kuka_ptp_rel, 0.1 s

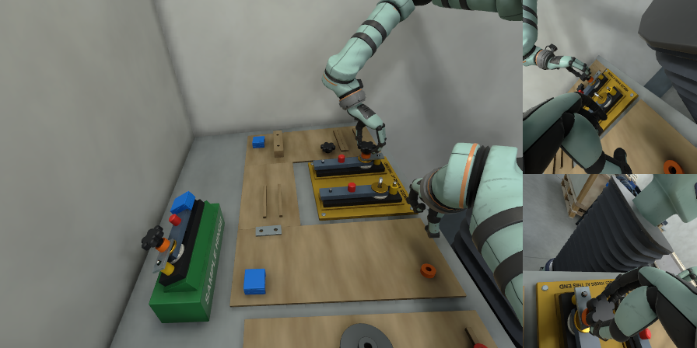R joints 56 88 -81 110 147 -78 -89, 303 -335 83, 0 0 -100, -61 79 0, 32, tips 11 14 105, 20 59 105, 5 60 106. L joints 65 34 -77 121 76 -62 26, 290 -55 98, -1 0 -100, 1 100 0, 30, tips 13 -10 91, 13 -69 91, 5 -36 62. Torso joints 286. Base. Camera 528 300 501, 8 -79 -60, -99 -2 -11

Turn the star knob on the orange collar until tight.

R: PTP_REL {A1 -2.59, A2 3.09, A3 0.40, A4 2.67, A5 -1.20, A6 10.21, A7 3.32}
R: GRIP(17.8)
L: GRIP(30.0)
